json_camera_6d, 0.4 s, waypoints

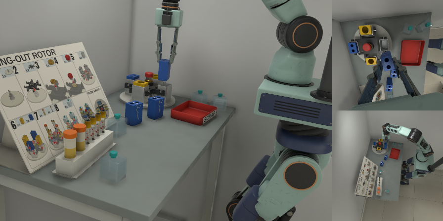R -2 -208 1376, -9 94 32, 97 15 -19, 36. Base. Camera 468, 9 -94 -33
{"arm": {"position": [-0.002, -0.208, 1.376], "rotation": [0.225, -0.299, 0.928, 0.970, 0.154, -0.186], "gripper": 0.036}, "base": [0.000, 0.000, 0.000]}

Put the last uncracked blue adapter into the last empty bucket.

{"arm": {"position": [0.003, -0.205, 1.430], "rotation": [0.401, -0.272, 0.875, 0.912, 0.211, -0.352], "gripper": 0.025}, "base": [0.000, 0.000, 0.000]}
